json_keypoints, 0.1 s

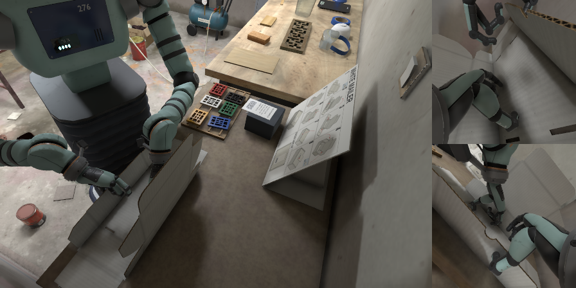R 411 -123 55, 27 17 -95, 81 48 32, 34, tips 13 7 92, 12 71 93, 5 36 62. L 462 -24 9, 15 9 -98, -64 77 -3, 41, tips 11 -3 97, 12 -76 99, 5 -37 63. Base. Camera 819 -175 665, -47 47 -75, 66 75 6
{"right": {"points": [378.6, -142.8, 169.0, 389.1, -135.7, 46.7, 433.4, -109.4, 64.1], "thumb": [12.9, 6.7, 92.2], "index": [12.3, 71.0, 92.5], "middle": [5.4, 36.5, 62.4]}, "left": {"points": [443.3, -35.1, 127.3, 442.3, -0.7, 8.4, 480.9, -47.5, 10.0], "thumb": [11.4, -2.7, 97.3], "index": [12.4, -75.5, 98.5], "middle": [5.1, -36.6, 62.9]}, "base": [0.0, 0.0, 0.000]}

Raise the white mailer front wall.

{"right": {"points": [413.9, -126.4, 169.4, 419.3, -123.5, 46.8, 463.6, -99.7, 60.4], "thumb": [12.8, 9.1, 91.5], "index": [12.2, 71.6, 92.5], "middle": [5.4, 36.5, 62.0]}, "left": {"points": [443.4, -30.8, 113.5, 444.0, -0.4, -6.1, 481.3, -44.8, -3.1], "thumb": [22.8, -5.5, 99.3], "middle": [5.1, -36.7, 62.2]}, "base": [0.0, 0.1, 0.000]}
